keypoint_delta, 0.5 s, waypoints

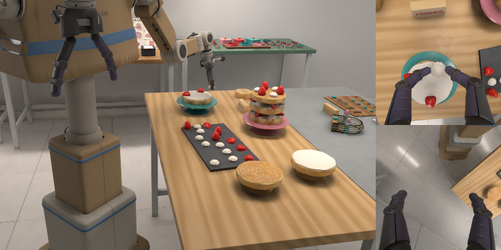R -204 221 723, 0 100 0, 60 0 80, 126, tips 0 -74 146, 0 74 147. L 132 528 1715, 20 98 1, 12 -1 -99, 29, tips 0 22 146, 0 -23 146. Base. Camera 1522, 1 40 92, 100 -3 0

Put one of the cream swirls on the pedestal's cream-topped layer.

R500500499500501500500501500i500500500 L491540533499501520499500491t500496499i500505499 B500500500
